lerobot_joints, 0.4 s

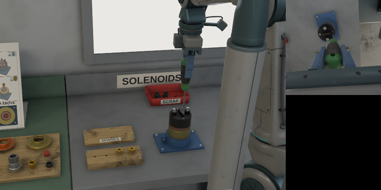R joints -37 5 -22 103 2 72 102, 459 118 276, 0 0 -100, -100 -3 0, 31. Torso joints 496. Base. Camera -545 326 730, 88 -7 -47, -6 -100 3
{"j1.pos": -36.9, "j2.pos": 5.5, "j3.pos": -22.0, "j4.pos": 102.8, "j5.pos": 2.2, "j6.pos": 72.3, "j7.pos": 102.3, "grip.pos": 29, "t1.pos": 496.2, "forward.pos": 0.0, "left.pos": 0.0, "turn_left.pos": 0.0}

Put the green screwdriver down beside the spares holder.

{"j1.pos": -36.6, "j2.pos": 7.2, "j3.pos": -21.7, "j4.pos": 95.4, "j5.pos": 4.5, "j6.pos": 77.3, "j7.pos": 89.1, "grip.pos": 20, "t1.pos": 496.5, "forward.pos": 0.0, "left.pos": 0.0, "turn_left.pos": 0.0}
